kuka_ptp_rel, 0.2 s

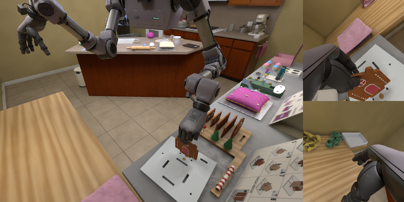R joints 43 -15 94 -54 -115 53, 550 -274 458, 9 2 -100, 24 -97 0, 96, tips 15 -12 123, 26 105 124, 5 106 125, -16 106 122, -40 102 103. L joints -11 29 110 29 -58 -9, 437 385 157, 4 7 -100, -96 29 -2, 3, tips 15 -37 124, 21 -56 124, 5 -55 125, -12 -43 56, -28 -41 51. Torso joints 681. Base. Camera 855 456 630, -71 -40 -57, -48 88 -1

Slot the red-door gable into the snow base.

L: PTP_REL {A1 -0.23, A2 -0.70, A3 -2.48, A4 0.96, A5 6.44, A6 -2.24}
L: GRIP(0.0)
